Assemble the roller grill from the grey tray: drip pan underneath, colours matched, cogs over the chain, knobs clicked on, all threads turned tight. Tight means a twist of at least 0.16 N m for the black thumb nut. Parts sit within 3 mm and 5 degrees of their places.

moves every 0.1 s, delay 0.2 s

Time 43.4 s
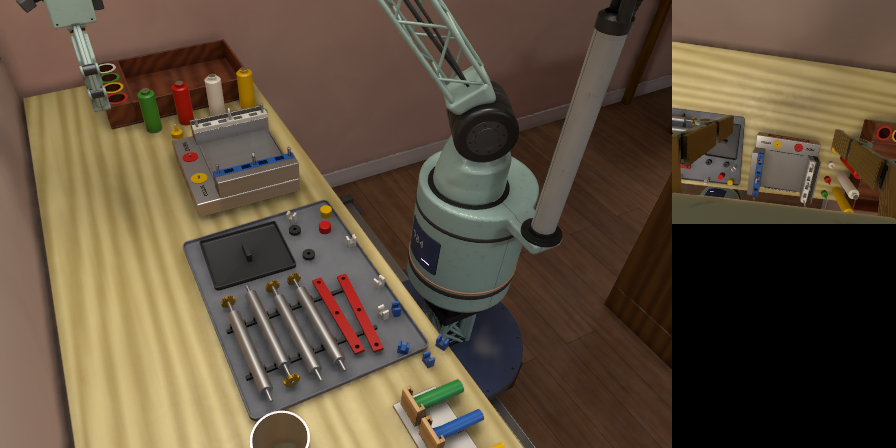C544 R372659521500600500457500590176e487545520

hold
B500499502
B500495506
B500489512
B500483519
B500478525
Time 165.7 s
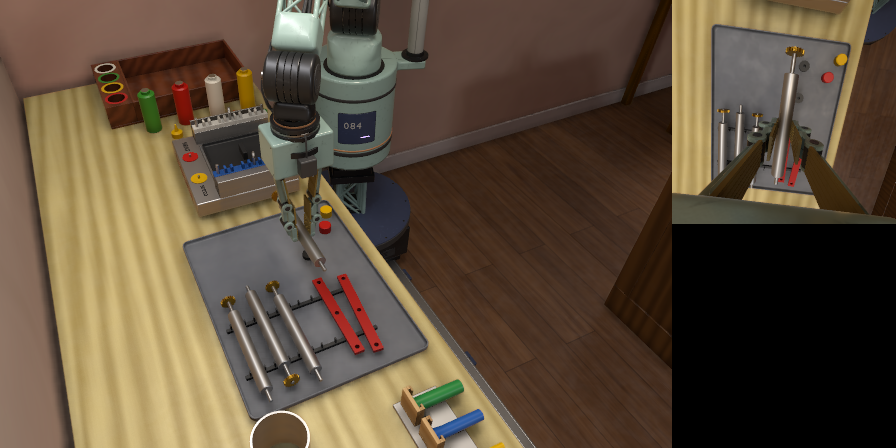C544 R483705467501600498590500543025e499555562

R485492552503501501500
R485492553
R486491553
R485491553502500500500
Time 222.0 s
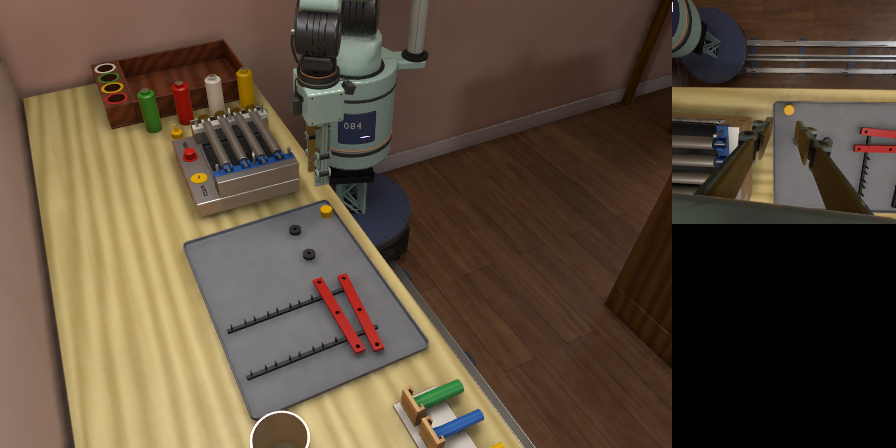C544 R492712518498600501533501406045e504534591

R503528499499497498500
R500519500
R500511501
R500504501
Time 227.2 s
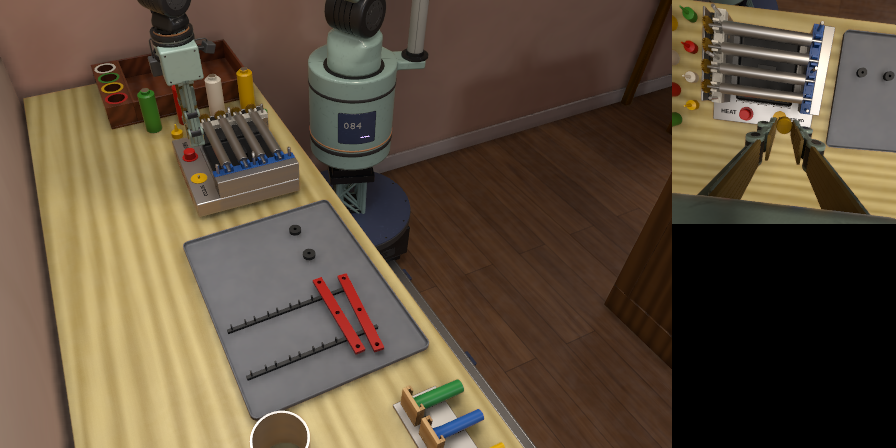C544 R415700537502600500539499408029e466535606

R499530500
R500527500
R500525500
R500520500
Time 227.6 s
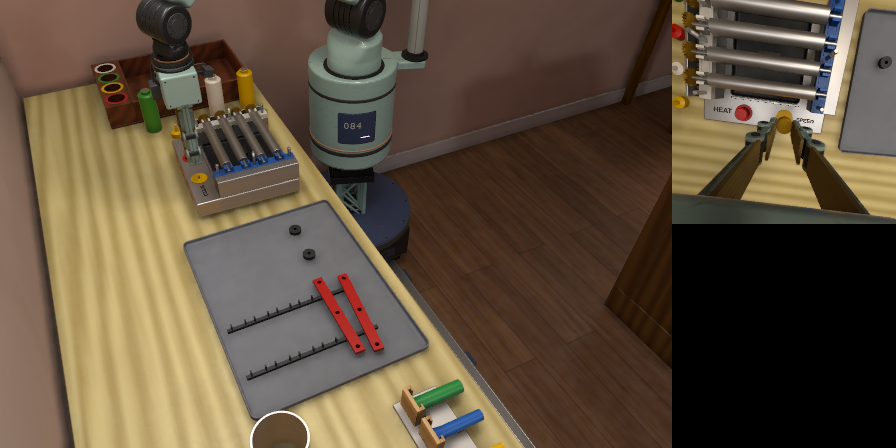C544 R412714538500600500540500408029e460540599

R500513500
R500506500
hold
hold
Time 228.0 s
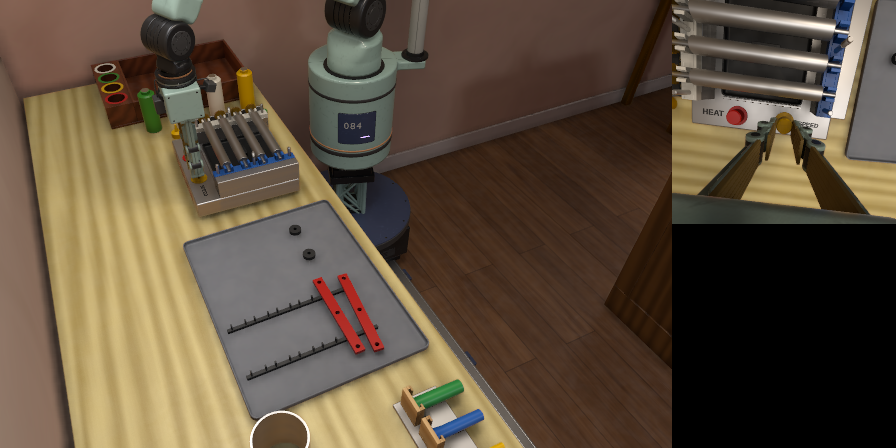C544 R412722538500600500540500408029e456544594

hold
hold
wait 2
R500501500
R499502500
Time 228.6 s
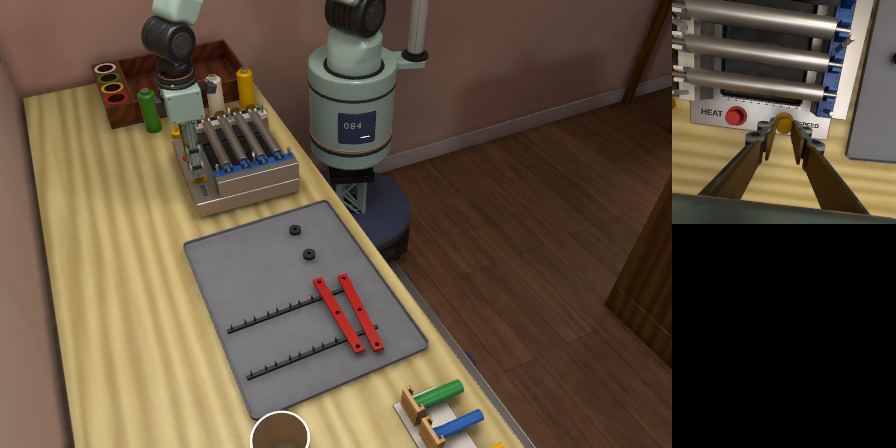C544 R412723538500600500539500408029e456544594

R499503500
R500503500
R500504500
R500505500
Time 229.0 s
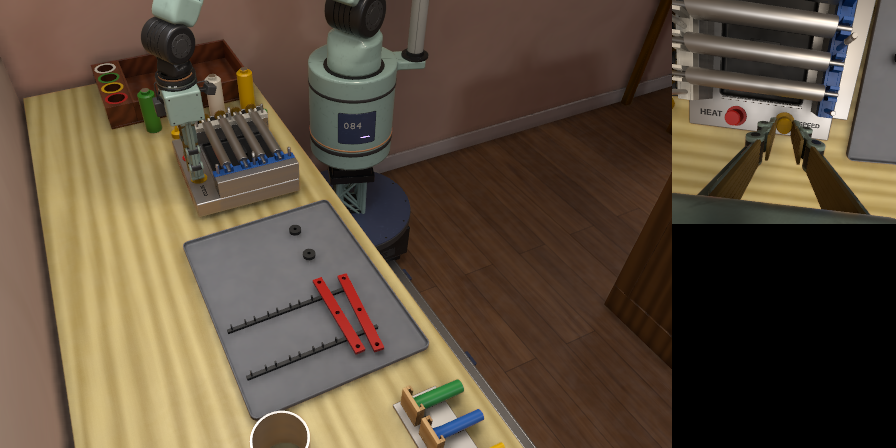C544 R412724538500600500539500408029e456545594

R500505499
R500505499
R500505500
R500506500
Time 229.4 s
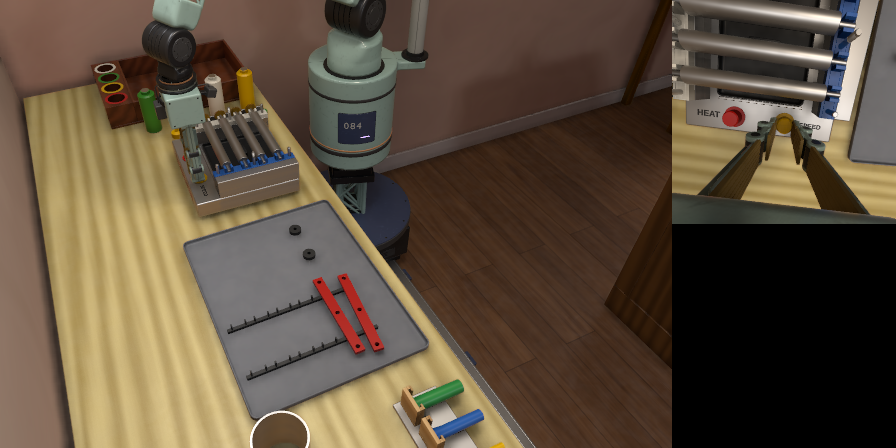C544 R412726538500600500539500408029e455546593

hold
R500506500
hold
hold
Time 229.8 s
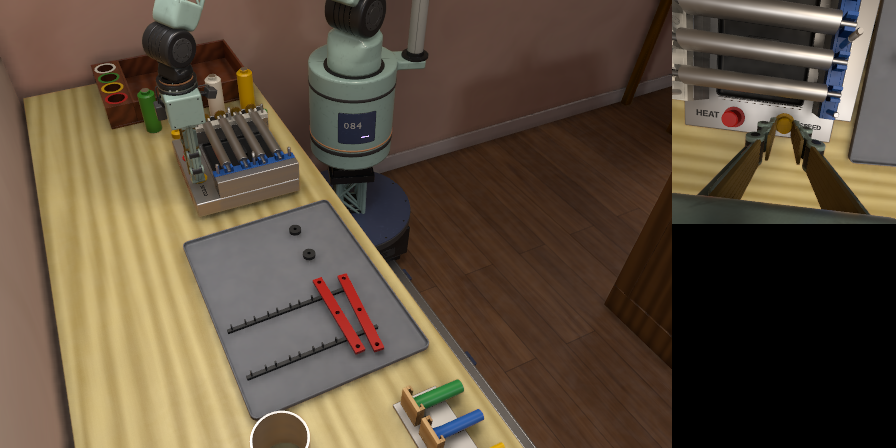C544 R412726538500600500540500408029e455546592

R500504500
R500502500
R500500500
R500499499
hold
R500498500
hold
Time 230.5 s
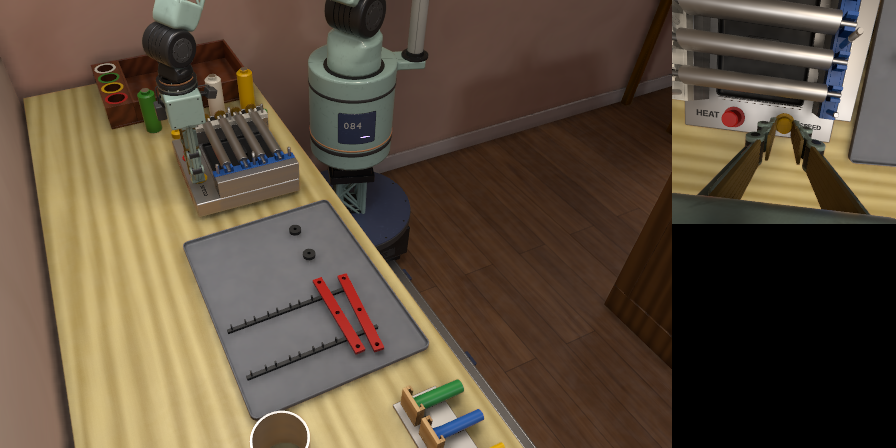C544 R412726538500600500539500408029e455546592

hold
R500500500
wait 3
R500500500500500500510
R500500500500500500509
hold
hold
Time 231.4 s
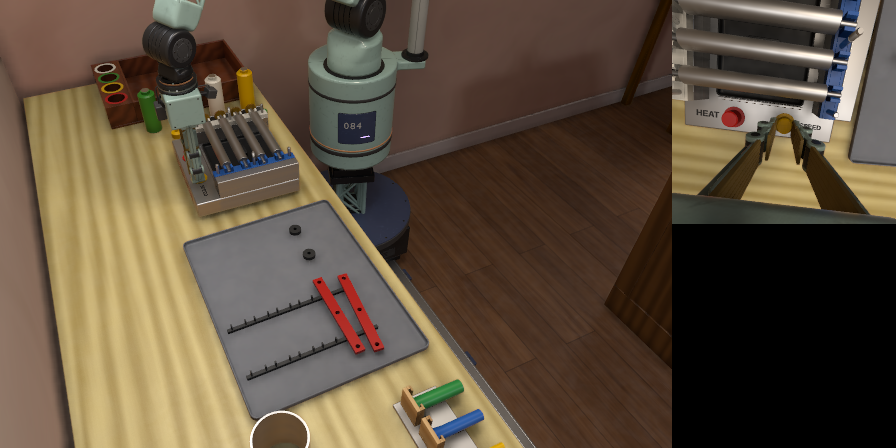C544 R412726538500600500539500408029e455546592

R500497500
R500490500
R500480500
R500470499
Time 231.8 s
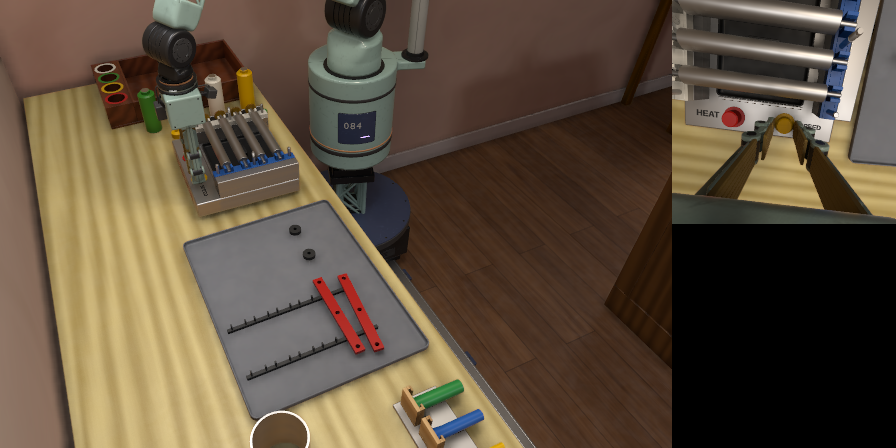C544 R412726538500600500539500408038e455546593

R501460499
R503452497
R507450492500501500494
R516457481500505500500
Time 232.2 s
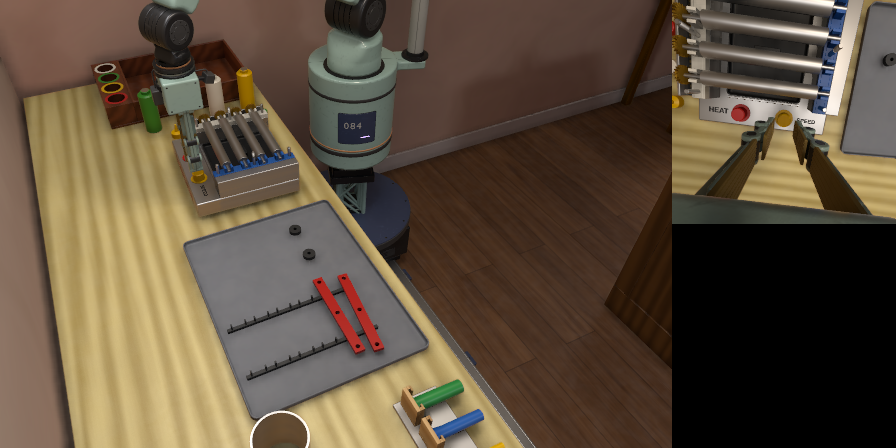C544 R412714538500600500539500408038e460540599

R526470471501509499500
R533487463501514499500
R536500460500517499500
R538508459500518499500
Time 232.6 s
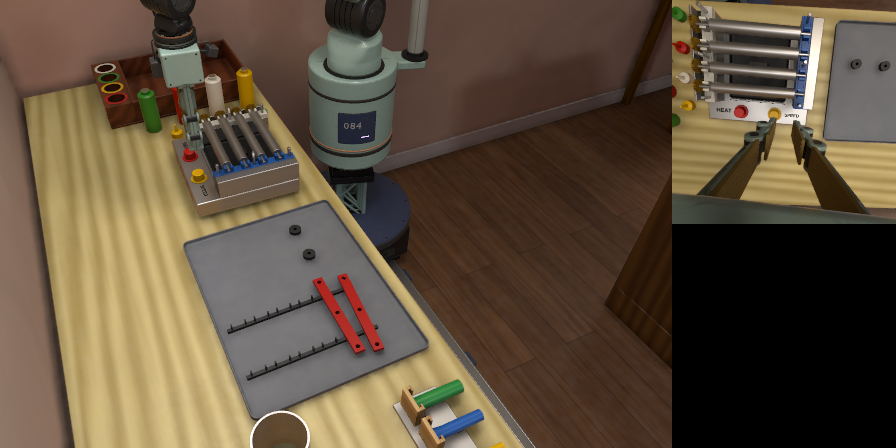C544 R418695531499600499533500406032e470534604

R537510459500518499500
R537512458499518499500
R537511459498517499500
R538511459498517499500
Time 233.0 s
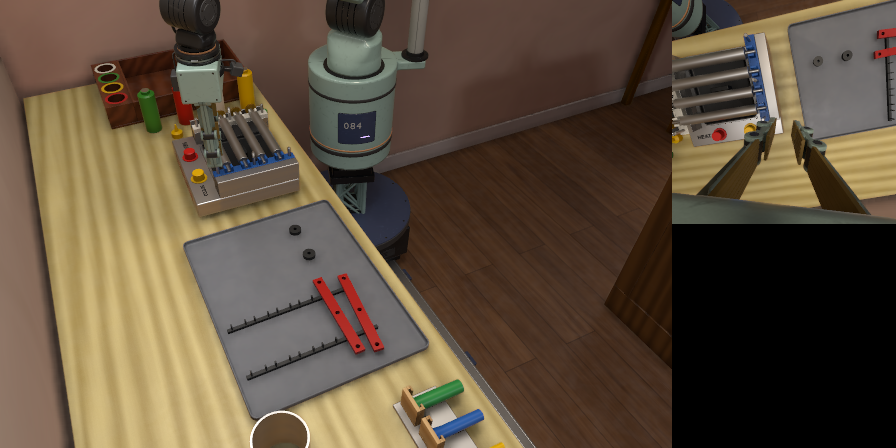C544 R434697513499600501508501400032e476537594

R537511458498518499500
R537512458499518499500
R537511459499518499500
R537511459498518499500
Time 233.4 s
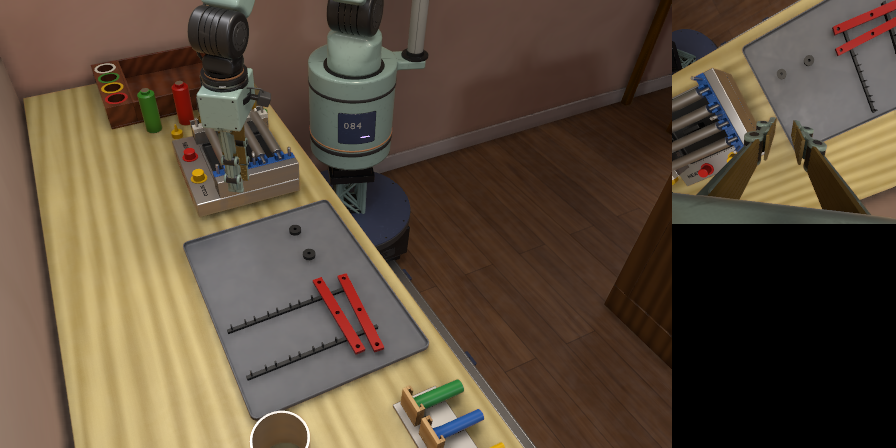C544 R449701496499600501481501402032e483543582

R537511459498518499500
R537512459498518499500
R538512459498517499500
R537511458498517499500
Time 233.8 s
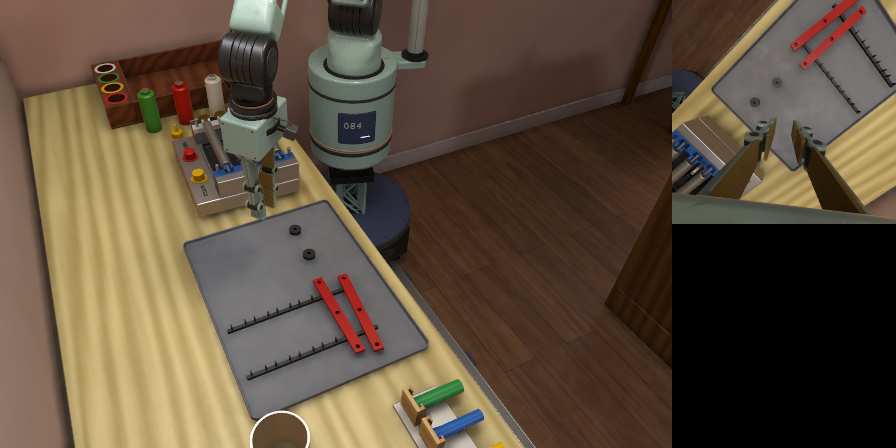C544 R464705479499600501456501410032e489550569

R537511458498518499500
R537512459498518500500
R537512459498518500500
R537514459498518499500
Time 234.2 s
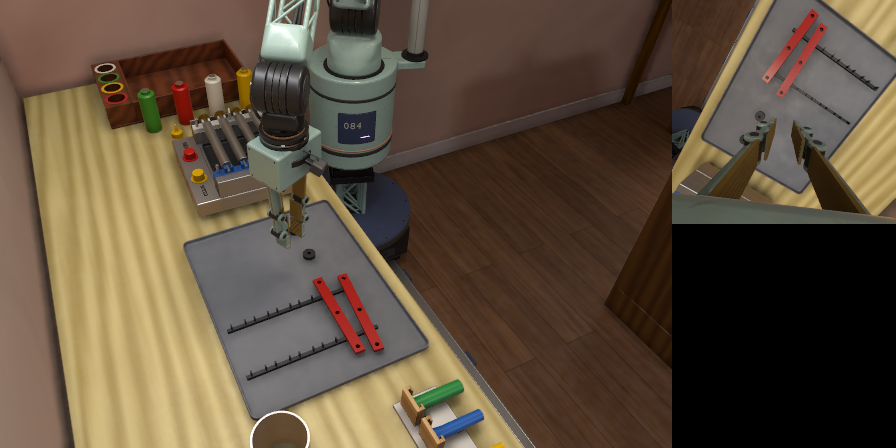C544 R480709461499600501434501425032e497560557

R535517461498517499500
R531521466498515499500
R524525473498513499500
R515527482498509499500
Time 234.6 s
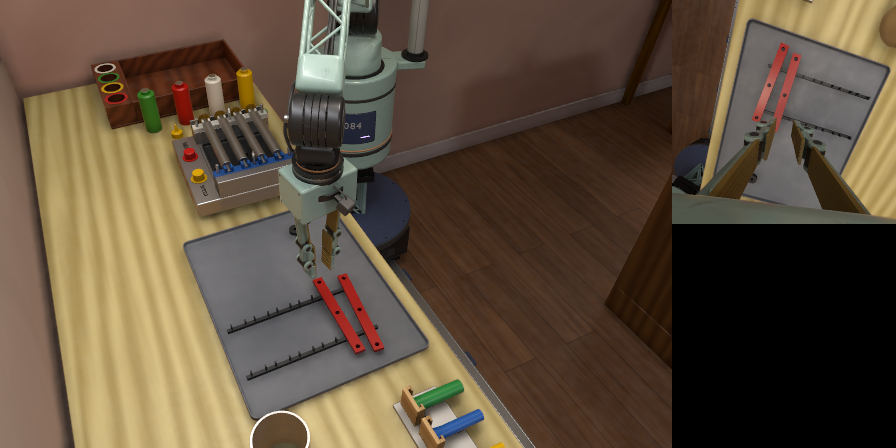C544 R495714444499600502417500445032e505571545

R508525490
R503519496498502499500
R501511499
R500505499
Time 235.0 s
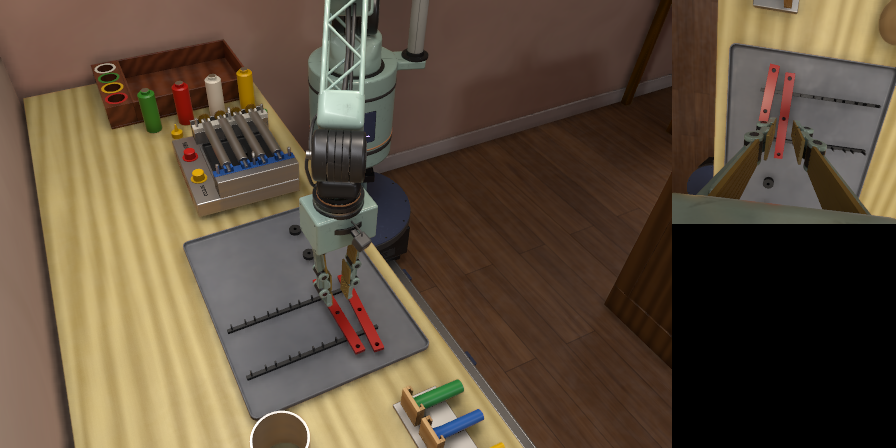C544 R503725436499600502410500456032e509582537

hold
hold
hold
hold
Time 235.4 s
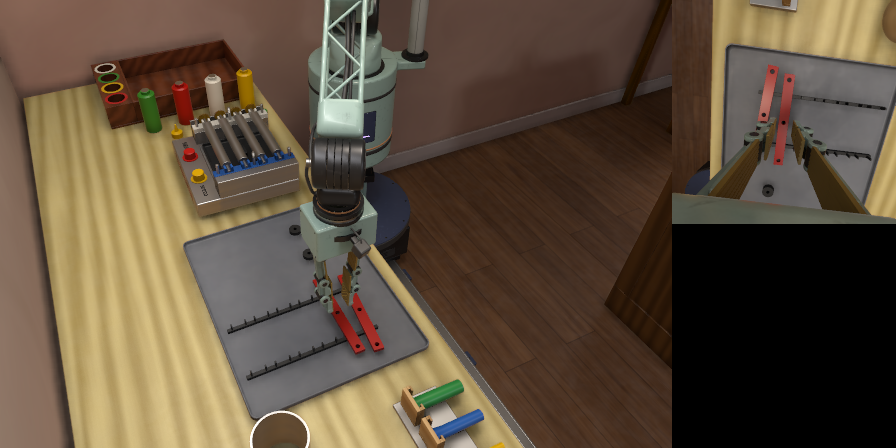C544 R503728435500600500410500457032e508582536

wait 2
R500506501
R500512501
R501518501
R501518500
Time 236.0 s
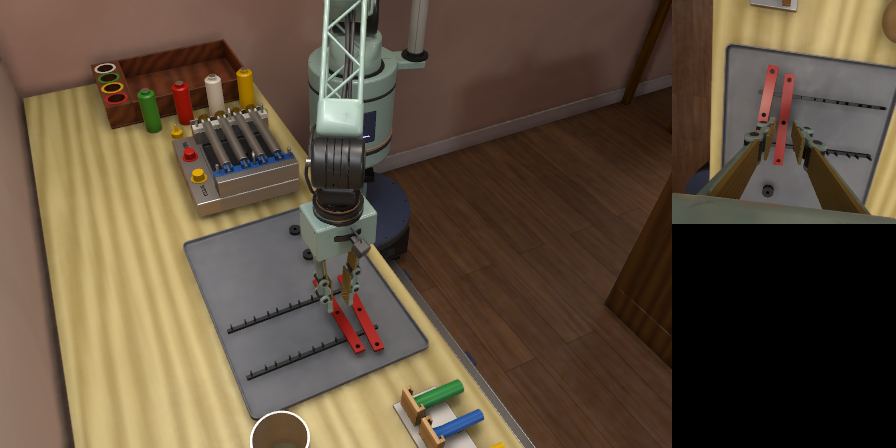C544 R503728436500600500410500457032e508582536

R500515500
R500510500
R500504500
hold
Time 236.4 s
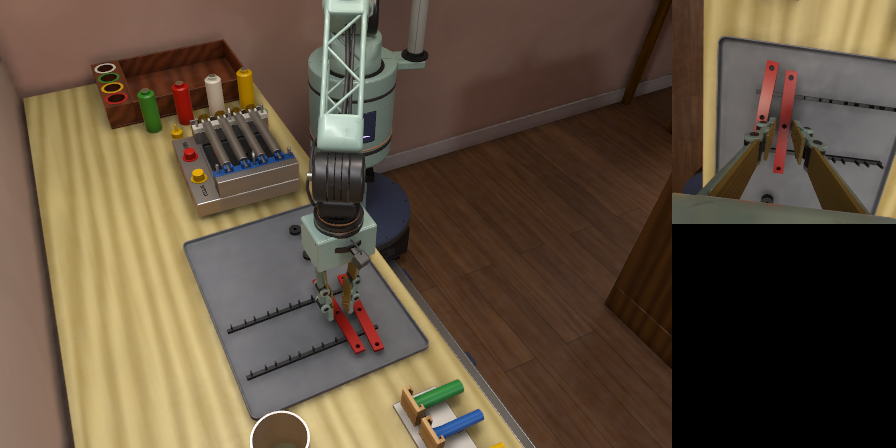C544 R503736436500600500410500457032e508586534

R500500500
R500500500500499500478
hold
hold
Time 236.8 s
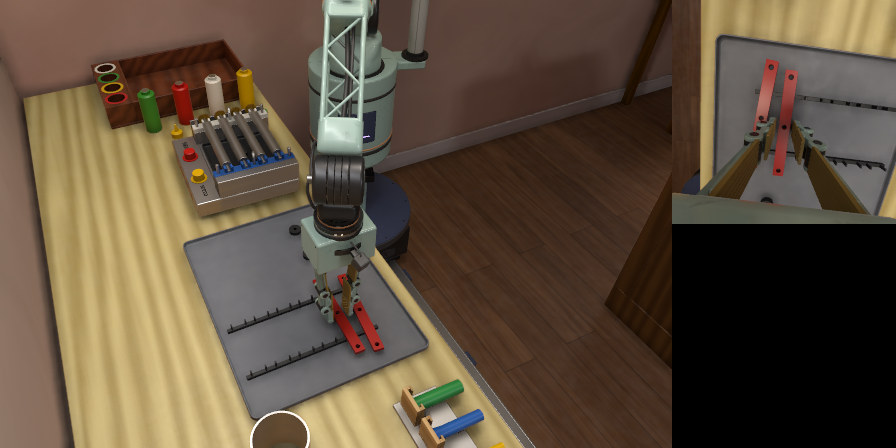C544 R503737436500600500410500457032e508586534

hold
hold
hold
hold
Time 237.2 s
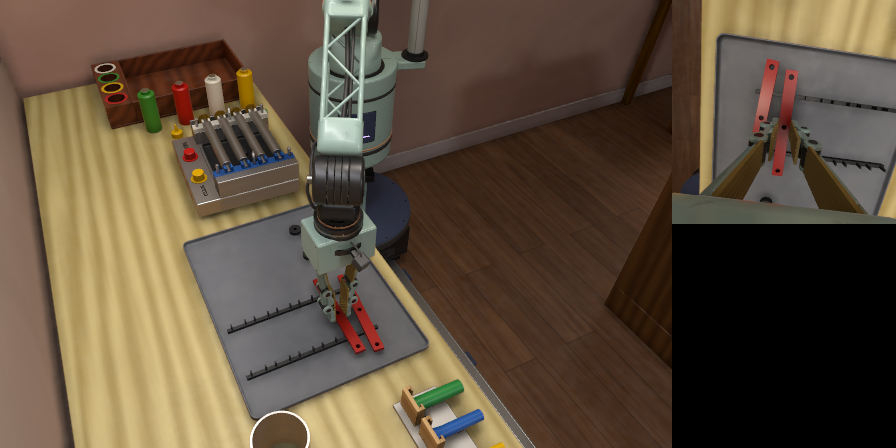C544 R503737436500600500410500456021e508586534

hold
R500493500
R500484500
R499471501
R498462503500499500500
R494455512500496500500
R490454521501493500500
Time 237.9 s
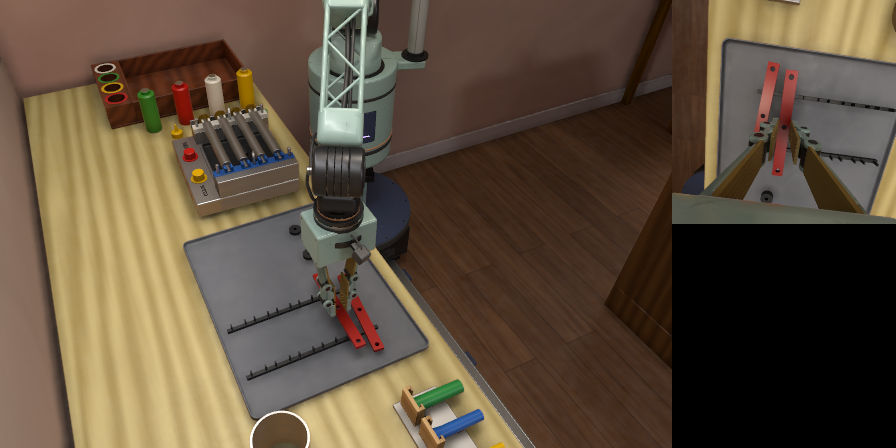C544 R503731436500600500410500456021e508583536

R484461533501489500500
R479472541501487500500
R476482547502486500500
R475488549502486500500
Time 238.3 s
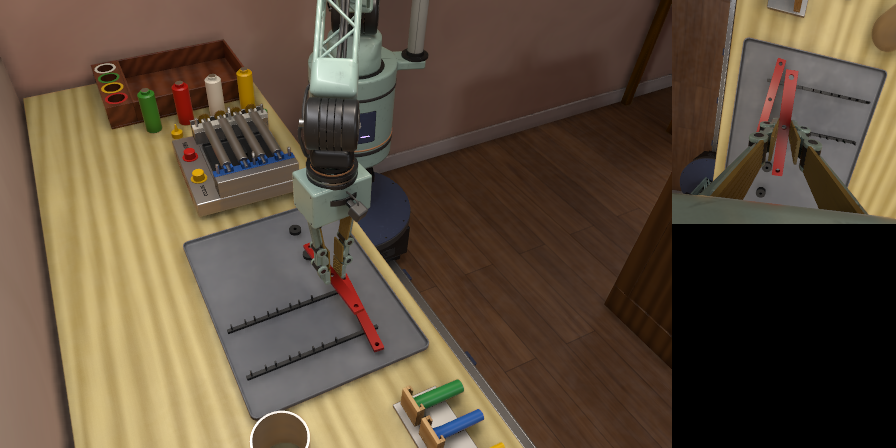C544 R499713444500600499415499447021e507569547

R475493550502486501500
R475493551502486501500
R475493551503485501500
R475493550503485500500
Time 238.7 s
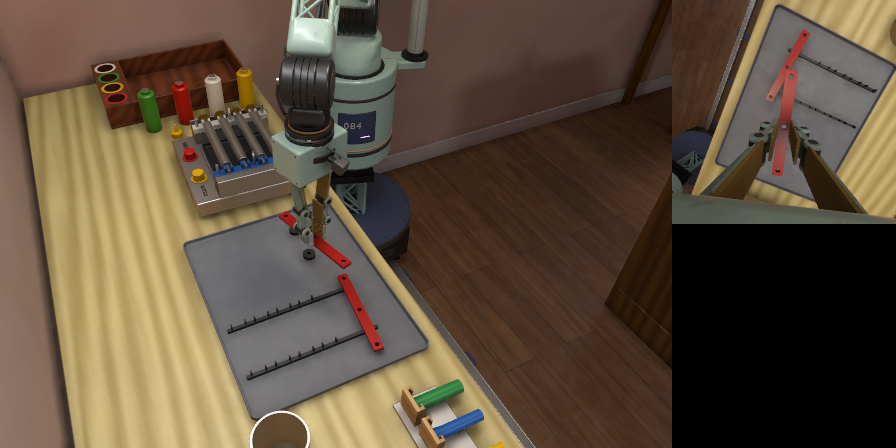C544 R489707465500600497428499431021e501554562

R475493550503486500500
R474492551503486501500
R474492550502486501500
R474493550502486501500
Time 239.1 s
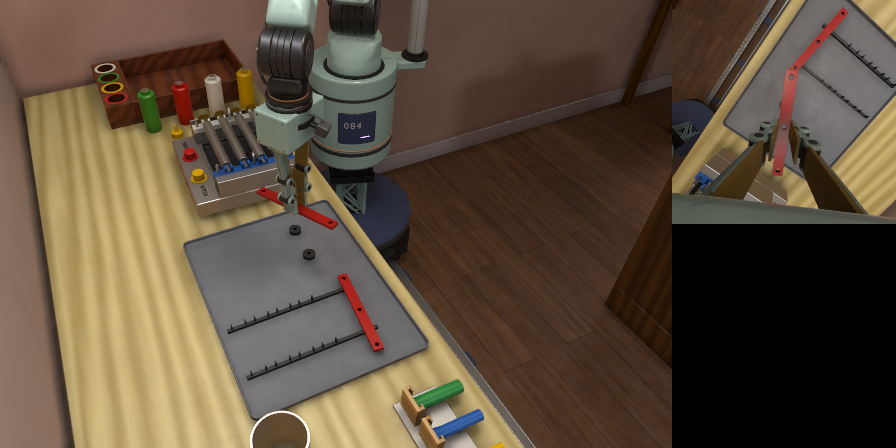C544 R479704486501600498444499417021e496544577

R475493550502486501500
R475493550502486501500
R474493550502486501500
R474493550503485501500
